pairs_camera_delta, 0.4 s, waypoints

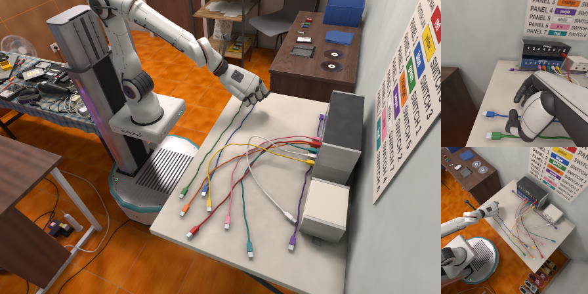R 143 -213 1072, 37 30 88, 77 43 -47, 8, tips 24 46 154, 25 88 157, 9 62 105, -14 57 94, -30 56 85. Base. Camera 698, -5 -68 -73

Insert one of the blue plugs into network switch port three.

position x=+5 y=+23 z=+38 rotation rx=+0.5 ry=-1.5 rz=-1.4 thumb thumb_x=+0 thumb_y=-1 thumb_z=+0 index index_x=+1 index_y=+0 index_z=+0 middle middle_x=+0 middle_y=+0 middle_z=-1 ring ring_x=+0 ring_y=+0 ring_z=-1 little little_x=+0 little_y=+0 little_z=+0 | base forward=+0 left=+0 turn_left=+0.0
